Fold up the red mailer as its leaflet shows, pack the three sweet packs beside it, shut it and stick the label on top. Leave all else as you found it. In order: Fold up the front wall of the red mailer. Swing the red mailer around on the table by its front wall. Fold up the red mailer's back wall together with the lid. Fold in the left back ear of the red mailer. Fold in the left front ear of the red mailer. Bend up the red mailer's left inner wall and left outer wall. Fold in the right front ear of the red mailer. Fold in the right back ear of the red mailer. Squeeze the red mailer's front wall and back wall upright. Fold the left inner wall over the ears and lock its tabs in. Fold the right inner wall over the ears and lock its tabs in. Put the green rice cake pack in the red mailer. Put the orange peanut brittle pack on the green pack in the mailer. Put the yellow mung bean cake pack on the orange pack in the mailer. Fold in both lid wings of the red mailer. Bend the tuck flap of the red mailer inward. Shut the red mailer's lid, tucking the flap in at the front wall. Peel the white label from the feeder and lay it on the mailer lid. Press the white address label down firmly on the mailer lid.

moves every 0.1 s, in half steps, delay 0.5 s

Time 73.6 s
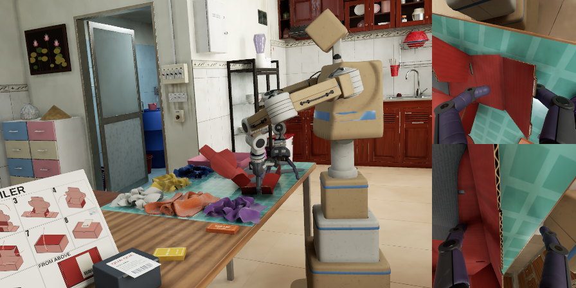C509 R571619689498597475598497480126t500424645i500574646e573530756 L540615636506594533484533407045t500531630i500470631e555526567

L509452542511500500500t500492499
L511458549511500498500t500490499
L511466556512502496500t500489499e493488517
L512476558512502496500t500491500
L512484558511500498500t500495502
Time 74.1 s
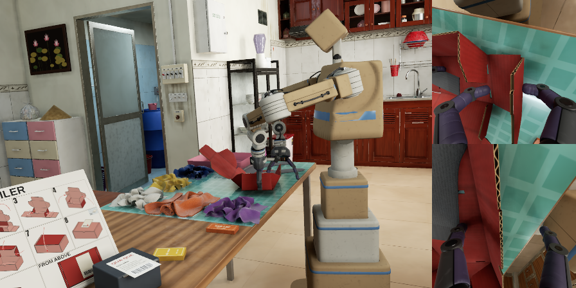C509 R571619689498597476598497480126t500425646i500574646e573530756 L541612646505595530485531406051t500538631i500470631e551526576

L507498526t500499503
L500508483497500501500t500502504
L494520448493500502500t500505504
L491528434t500506504
L492506437t500507504
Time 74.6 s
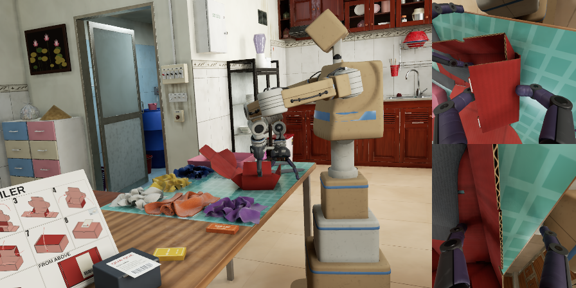C509 R571619689498597475598497480126t500424646i500574646e573530756 L543601658507592538485539409039t500525627i500469631e549522580

L494468448504500500500t500506503
L495428464504500500500t500503500
L499406476505500498500t500500499
L500408489t500499499e503444482
L503424503t500499499
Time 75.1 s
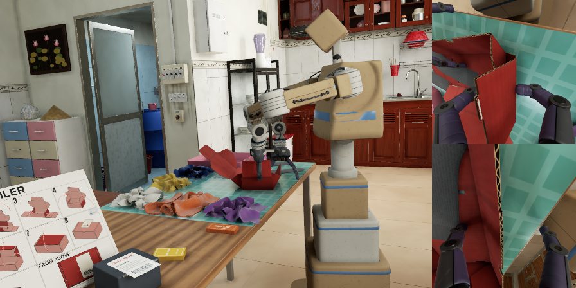C509 R571619690498597475598497480126t500425646i500574646e573530756 L542605649506593537485537408043t500529631i500469631e551523574

L503448508
L502478505
Rt500508503 L502494501
hold
hold
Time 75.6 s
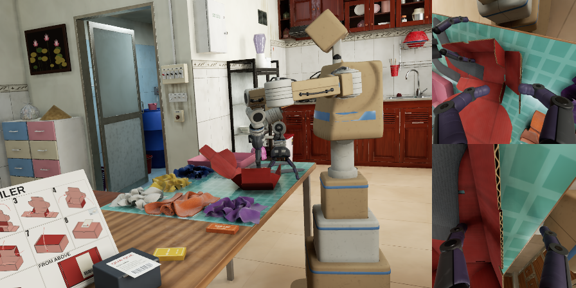C509 R571619689498597475598497480126t500425646i500574646e573530756 L541586643506591540485541410045t500531631i500469631e553514565

hold
L505498532
L510498568497500501500
L512498601
R505502504 L513502617497500501500
R508478514 L515526611497498501500
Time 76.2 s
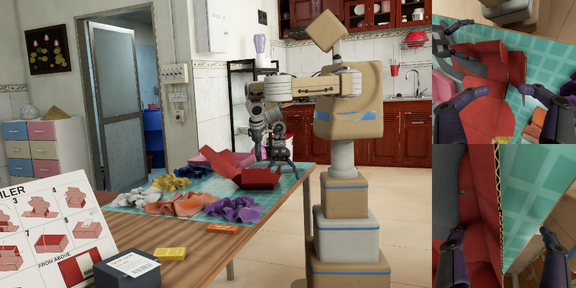C509 R571619690498597475598497480126t500425646i500574646e573530756 L541581644507591540485541410044t500531630i500469631e553510566

R509446525 L514556596497498503500
R508412533t500499500 L512582563e502544567
R509396542500504496500t500495498 L508602533
R505408549496520488500t500494497 L505610519
R497434551489538479500t500496498 L505604515
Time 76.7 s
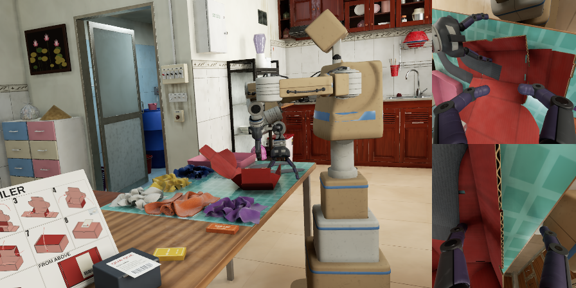C509 R571618690499597475598496481126t500427647i500574646e573529756 L543583666507592538485539409044t500531630i500469631e548510584

R491460550486552471500 L505584510
R491482546486556471500 L502558505
R490492541486558471500e551508561 L501542498
R490492541486558471500e552508555 L501532496
R490492543484560470500e553512551 L501520496
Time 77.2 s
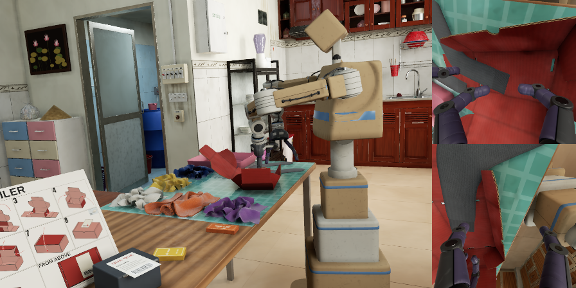C509 R572596702504596471593486467126t500426646i500574646e578515773 L545610680506593536485537408044t500531630i500469631e549526604

R490494541485558473500e553514544
R488494542485558473500e553512540 Lt500502501
R488494542485558473500e555510536 Lt500503502
R490494541484558470500e553506534
R491492539485556473500
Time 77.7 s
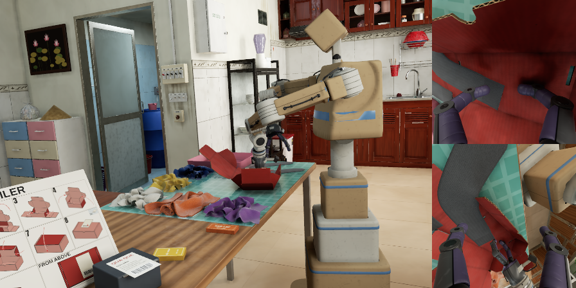C509 R570593713509589455562460432126t500426646i500574646e589516787 L545619681505593536485536408043t500530629i500469631e551532606

R494492532487548478500
R495494524491538484500 Lt500504503
R498496512495520490500
hold
hold
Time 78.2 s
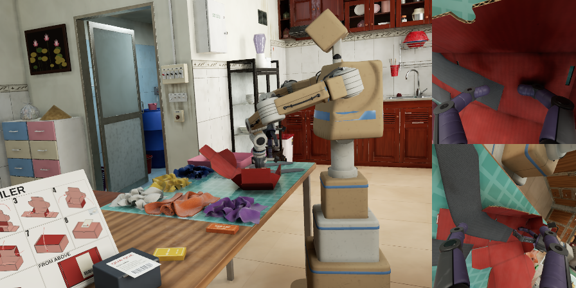C509 R566591725501579439501439421126t500426646i500574646e607519799 L545620681505594534486535407043t500530629i500469631e551532608

hold
Lt500504503
hold
R501498496
Lt500504502
